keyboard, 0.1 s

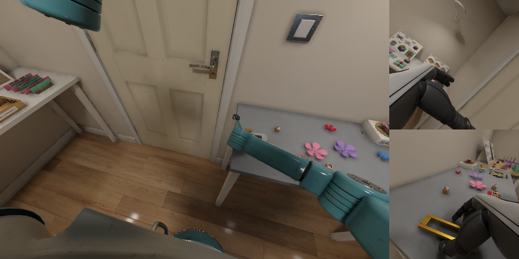R 263 541 390, 4 84 55, 100 0 -8, 33, tips 15 14 124, 15 80 126, 6 43 74. L -253 20 390, -9 10 99, 100 0 9, 96, tips 15 12 123, 21 -106 124, 4 -106 125. Base. Camera 561, 0 77 64, 100 0 0

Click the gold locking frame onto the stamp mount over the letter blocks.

-
